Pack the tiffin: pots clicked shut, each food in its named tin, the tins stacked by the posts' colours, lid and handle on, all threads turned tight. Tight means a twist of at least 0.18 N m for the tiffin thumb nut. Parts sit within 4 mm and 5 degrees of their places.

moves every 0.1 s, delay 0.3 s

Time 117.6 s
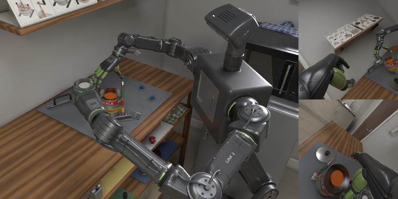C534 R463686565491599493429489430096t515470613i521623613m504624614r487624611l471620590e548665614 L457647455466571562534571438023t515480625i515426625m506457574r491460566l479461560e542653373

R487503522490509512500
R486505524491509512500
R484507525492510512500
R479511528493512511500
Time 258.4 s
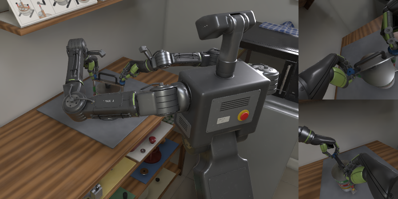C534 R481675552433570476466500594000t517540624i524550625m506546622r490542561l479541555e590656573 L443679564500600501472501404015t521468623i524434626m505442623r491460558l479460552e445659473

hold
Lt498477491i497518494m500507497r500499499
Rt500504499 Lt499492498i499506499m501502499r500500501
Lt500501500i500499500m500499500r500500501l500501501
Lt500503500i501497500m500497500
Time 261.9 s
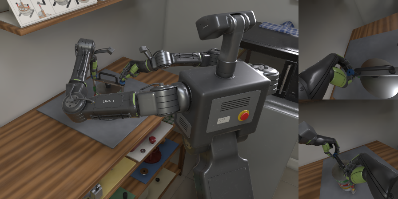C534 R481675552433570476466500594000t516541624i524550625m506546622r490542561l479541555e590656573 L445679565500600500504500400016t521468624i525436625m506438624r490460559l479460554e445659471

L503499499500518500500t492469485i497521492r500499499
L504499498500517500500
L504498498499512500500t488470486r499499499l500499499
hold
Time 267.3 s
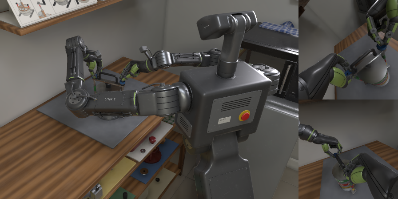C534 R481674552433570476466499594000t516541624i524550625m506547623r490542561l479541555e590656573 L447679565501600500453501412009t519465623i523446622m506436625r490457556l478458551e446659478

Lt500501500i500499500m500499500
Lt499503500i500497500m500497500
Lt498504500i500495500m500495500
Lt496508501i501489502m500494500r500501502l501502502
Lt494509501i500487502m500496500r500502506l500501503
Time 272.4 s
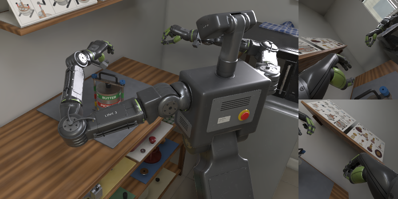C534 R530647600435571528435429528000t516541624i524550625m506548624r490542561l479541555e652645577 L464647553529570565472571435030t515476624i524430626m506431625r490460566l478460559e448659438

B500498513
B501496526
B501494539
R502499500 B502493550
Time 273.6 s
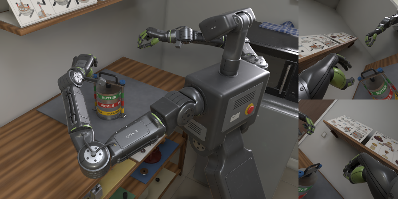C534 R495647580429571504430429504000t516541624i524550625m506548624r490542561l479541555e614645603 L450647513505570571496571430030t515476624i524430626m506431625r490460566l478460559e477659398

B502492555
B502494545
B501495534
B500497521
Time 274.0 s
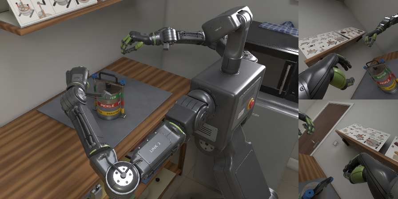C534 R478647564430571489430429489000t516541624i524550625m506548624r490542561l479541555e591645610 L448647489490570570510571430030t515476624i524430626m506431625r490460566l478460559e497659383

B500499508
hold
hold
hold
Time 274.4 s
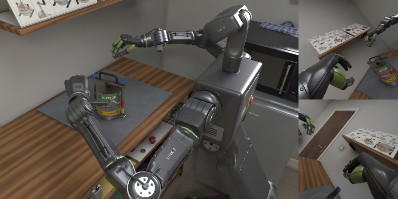C534 R472647556431571483431429483000t516541624i524550625m506548624r490542561l479541555e583645612 L448647479484570569517571432030t515476624i524430626m506431625r490460566l478460559e505659378

hold
hold
R501485500501497499500
R498471499501494498500t500497500i500504501m500506502r500499501l500499501
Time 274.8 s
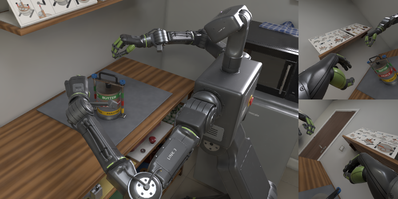C534 R472647556431571483431429483000t516541624i524550625m506548624r490542561l479541555e583645612 L448647479484570569517571432030t515476624i524430626m506431625r490460566l478460559e505659378

R495467498502492497500t500487500i501513501m501517502r500499503l501499503
R492470498503491496500t500481500i500519501m500521502r500499505l500498503e493460493
R490469499503490496500t500483500i500517500m500518500l500499503e486475491
R485471497503487495500i499511499e474496489
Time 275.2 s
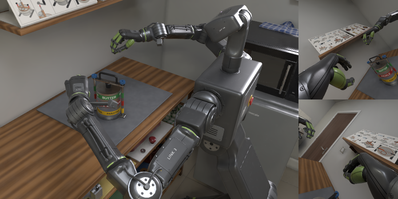C534 R470638555435573480431432477001t516538624i524555626m506554625r490541562l479540556e582634611 L448647479484570569517571431030t515476624i524430626m506431625r490460566l478460559e505659378

R481476495504484494500l500500502e461508484
R478484492505483494500t499499500
R478492491506482495500
R481505491507482496500
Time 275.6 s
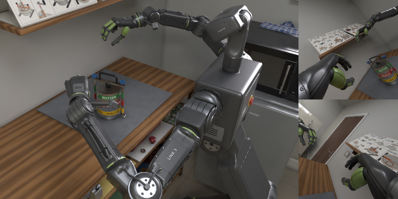C534 R463626554445579472432439460035t516521624i524572625m506572625r490540566l478539559e571629606 L448647479484570569517571431030t515476624i524430626m506431625r490460566l478460559e505659378

R486518492507483496500 L503499501t500496500i500506500m500505500
R496523496506486497500 L503500509500501500500
R505524499505488498500 L502500517499502500500t500496500i500506500m500505500
R510522502505489498500 L501500520499502500500t500496500i500506500m500505500e488483505
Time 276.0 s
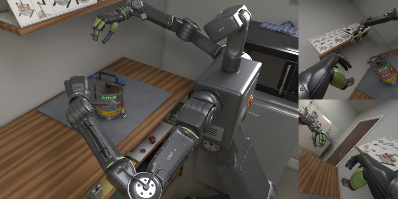C534 R455628550460586467441449438036t515521624i523572625m506572625r490540566l478539560e554631594 L448647479484570569517571432028t515475624i524431626m506432625r490460566l478460559e505659378

R510518502505489498500 L500503520499502500500t500496500i500506500m500505500e485502512
R509513501504491499500 L500505522499502500500t500496500i500506500m500505500e481519520
R508512499504491498500 L500505524498502500500t500496500i500507500m500505500e480524523
R510512501505491498500 L500506527498502500500t500496500i500507500m500505500
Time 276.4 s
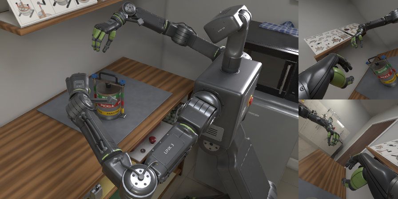C534 R458639550469589468453456423036t515521624i523572625m506572625r490540566l478539560e551635592 L448649488487572568514570430014t515469624i524441626m506439625r490460566l478460559e500654381

R513514502506488499500 L499508536498503500500t500496500i500507499m500505500
R516517503507484499500 L499510546498505500500t500495500m500505500
R516518502508483499500 L499510551497505500500t500495500m500505500
R516517502508483499500 L499510551497504500500t500495500
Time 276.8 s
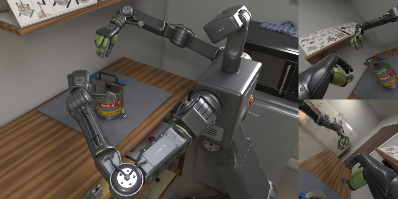C534 R463645550476593470466463413036t515521624i523572625m506572625r490540566l478539560e549636591 L447653502490574566511567427002t515464624i524449626m506445625r490460566l478460559e491663392

R516516501508483499500e492497491 L499510549497504500500t500495500
R516515501508483500500e495495493 L499510548498504500500t500495498i499502499m500503498
R516514502508483501500e494498493 L500510549498504500500t502483493i497508497m499508495r500499498l500500498
R516515502508483502500 L500510550497504500500t502482492m499509495r500500497l501500497
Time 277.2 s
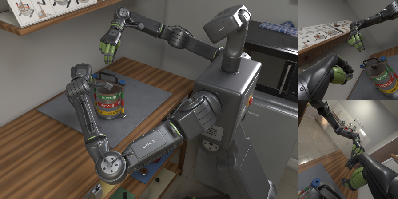C534 R468653551484596476486473405036t515521624i523572625m506572625r490540566l478539560e546636588 L447657522495577564507564423000t515460625i524450625m506449626r490460566l478460559e480669413

R516516502508483502500 L499510550497504500500t501492497i499504498m499504498r500500497l501499497
R516516502508483502500 L498509550498504501500t500498500i500501500m500501500r500500497l501499498
R515517501508483503500 L499508549498504501500r500500497l500500498
R514518501508484503500 L499509546498504500500t500498499m500501500r500500497l500500498
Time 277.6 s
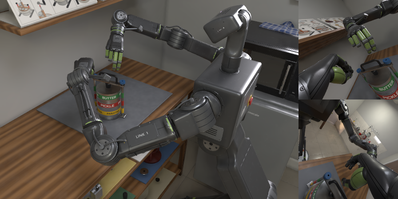C534 R474660552487598484512485402036t515521624i523572625m506572625r490540566l478539560e545637587 L446662543500580560501560420000t515457623i523450625m506451624r490460563l479460557e475670434

R512519501506485503500 L499509538498503500500r500499498
R509518501505488503500 L500508528
R505511500503493502500 L501503514500500501500t500496499i499502499r500499500l500500501
L501500503
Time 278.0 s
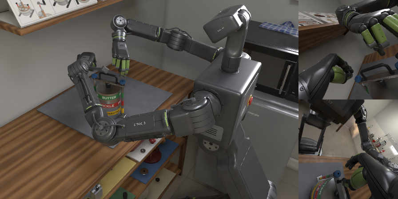C534 R480668553485598491536497407036t515521624i523572625m506572625r490540566l478539560e545639587 L445667563503582557496557418000t515459624i524450626m506450625r490460560l479460554e475668454

hold
L501498498500500500500
hold
L501499500
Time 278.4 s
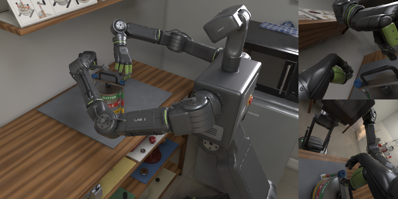C534 R481671553484598492542500409036t515521624i523572625m506572625r490540566l478539560e545641587 L445668567503582557496557418000t515458624i523450625m506450625r490459560l478460555e475668458

R502499500 L501500500
L501506499
L501511498
L501511498e501504498
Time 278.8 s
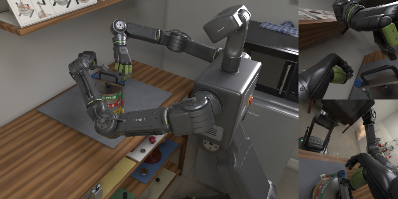C534 R481671553484598492542500409036t515521624i523572625m506572625r490540566l478539560e545641587 L445669567503582557495557418000t515458624i523450625m506450625r490459560l478460555e475668458

L501509498
L501507499
L501507500
L502506500
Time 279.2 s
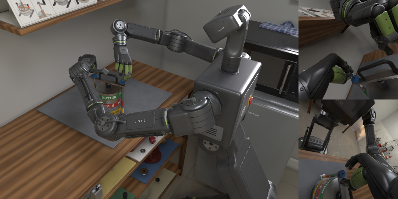C534 R481671553484598492542500409036t515521624i523572625m506572625r490540566l478539560e545641587 L445673566503582557496557418000t515458624i523450625m506450625r490459560l478460555e476670457

L502505500500499500500
L501505500t501494498i499505498m500504498r500500501
Ll501500501
Lr500500501
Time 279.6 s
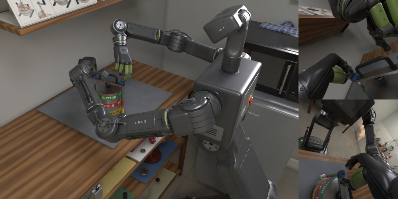C534 R481671553484598492542500409036t515521624i523572625m506572625r490540566l478539560e545641587 L445675566503582558496558418000t515457624i524449626m506449625r490459560l478460555e476671456

Lt500497498r500500501
L502504501i499505499
L502505501
L502506501m499503499l500501500
hold
Li498504499
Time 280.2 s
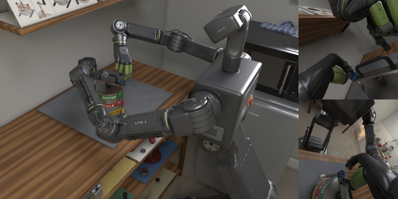C534 R481671553484598492542500409036t515521624i523572625m506572625r490540566l478539560e545641587 L445675566503582558496558418000t515456623i525450626m507450625r490459562l479460556e476671456

hold
hold
R500504501 Lt501498499i499503499
R499508501e500500499
R499512501 Lt500498499
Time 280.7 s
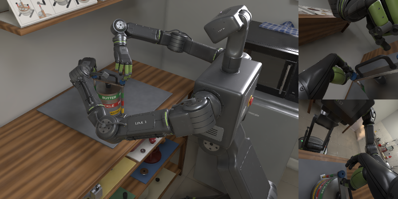C534 R481671553484598492542500409036t515521624i523572625m506572625r490540566l478539560e545641587 L445676566503582558496558419000t515456622i524451625m506450626r490459562l479461556e476672456

R500512502 Li500503499
R501511501
R501506500
Lt500499499i499502499
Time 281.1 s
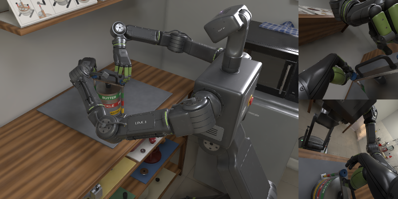C534 R480676553484598493542500409036t515521624i523572625m506572625r490540566l478539560e545642587 L445676566503582558496558419000t515456622i524451626m506450625r490459562l479461556e477671457

hold
Rt500506500i500495500m500494500 L502505501m499502499
Rt500502500i500499500m500499499
Rt500508499i500497500m500496499r500500499l501501498
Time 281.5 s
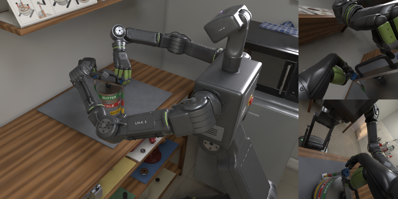C534 R480678553484598492542500409036t515521624i523572625m506572625r490540566l478539560e545643587 L445676566503582558496558419000t515456621i525452625m506450625r490459562l479461556e477671457

Rt499504500i500496500m500495500r500500501l501500500 Lm500502499
Rm500496500r500500501 Lt500502501i501498501m500501500r500500499l500499500
Rt500502500i500496500m500496500r500500501l500500501 Ll500499499
Rt500503500i500498500m500496500 Lt500499499i501500500m500502499
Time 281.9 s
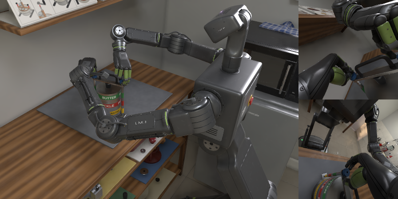C534 R480678553484598492542500409024t515528624i523567625m506566625r490540566l479539559e545643587 L445676566503582558496558419000t515456621i524452625m505450625r490459562l479461556e477672457

Ri500501500 Li500501500l501500500
Rt501505499i500497499m500498499r500500499l500500499 Lt499500500r500500501
R502500501t501512496i499493498m500496497r500500497l500500497 Lt500499501i499502500m501503499
Rt501510497i499494499m500496498l501500497 Li498502499
Rt501511497i499494499m500495498r500500497 Lt500499501i498503499l500500501
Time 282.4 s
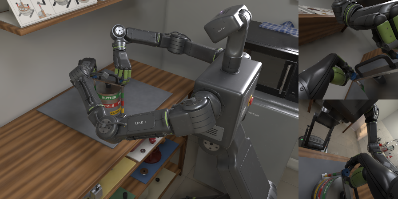C534 R480678553484598492542500409021t515529624i524566625m506564625r490540566l479539559e545643587 L445676566503582558496558418000t515456621i526450626m505450625r490459562l479460556e477672457

Rt502512497m500494498r500500497l501501497 Lt500499500m500504498
Rt502513496i499493498r500500497 Lt500497500m500503498
Rt502514496m500493498r500500497 Li498503499m500504498
R501499500500504500500i499493498r500500497l500500498 Lt500498501i498504499
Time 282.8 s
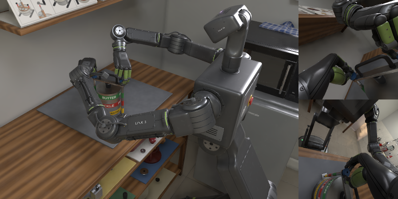C534 R480678553484598492542500409019t515530624i523565625m506564625r490540563l479539556e546643587 L445676566503582558496558419000t515455621i525451626m506450626r490459562l479460556e477672456

R501499500501524500500 Lt500498500i498503499
R502499500501545500500r500501497l500500498 Lt501496499i498505498m500505497l500500499
R502499500499553501500t502516495i499492498m499493497l500501498e537501534 Lt501495499r500500499
R501499499499552501500t502519494i499490497m499491496e535490528 Lt501497499i498507497m500506497
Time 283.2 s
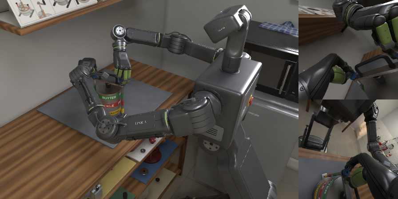C534 R480678553484599496528501404019t515530624i524565625m507563625r490540559l479540553e549644590 L445676566503582558496558419000t515454622i524449626m506449626r490459562l479460557e477672456

R501499499499549501500t502520493r499501499 Li498505498m499505497
R500499499499546501500l500501499 Lt501497499i498506498m499506497
R500498499499541501500t502515496i499493498m500493497r500501499e511480506 Lt500499500
R500498499500525500500t501505499i499498499m500498499r501500500
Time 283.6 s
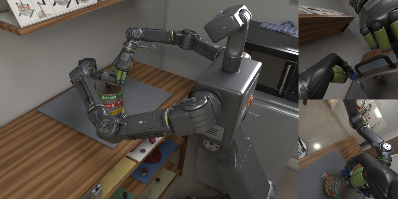C534 R480678553485599509454501411018t515531624i524565625m506563625r490541557l479541552e563642602 L445676566502582558496558418000t515453622i524449626m507449626r490459561l479460556e477672456

R501497499500506500500t500499500i500501500m500501500l500499501 Lm500505498r500500501
R502498500500484500500t500497500i500503500m500503500r500499501 Lt501498500i498505498
R502498501500467500500t500496500i500504500m500504500e491523496 Li498507498
R502499501500457500500e481536488 Lt500499500i499505498m500504497
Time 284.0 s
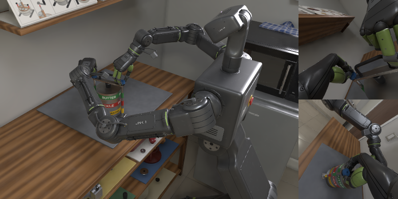C534 R480678553489598513425500434020t514529624i524565625m506564625r491542557l478542551e566636604 L445676566503582558496558419000t515453622i524449626m506449626r490459561l479460556e477672457

R502500502500450500500i500501500e470535478 Ll500500501
R501501503500445500500t501505500i500496500m500496500r500499509l501498508 Li498505498
R501501502500443500500t501505500 Lt501496498i497506497m499507496r499500499
R501500500500449500500i500496500m500501500 Lt501495498i497507497l501500499
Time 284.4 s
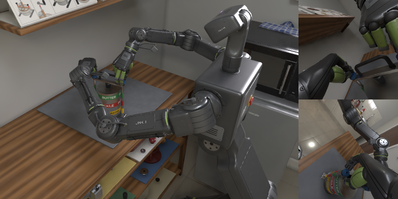C534 R480677553483598505474500403028t514526624i524569625m506568625r490541557l478541552e559648599 L445676566502582558496558418000t515453622i525449626m507448626r491459562l479460556e477672456

R501499500500470500500t500499500i500496500 Lt501494498i498508497m499508496
R501499500501497500500t500501500i499500500m500499500 Lt500498499m499507497r500500499
R502499500502528500500t500510497i499497499m500493498r500501498l500501498 Lt501500500i498507498m500506498
R502499500501549500500t501517495i499495498m500491497r500500497l501500497e535509534 Lr500500501
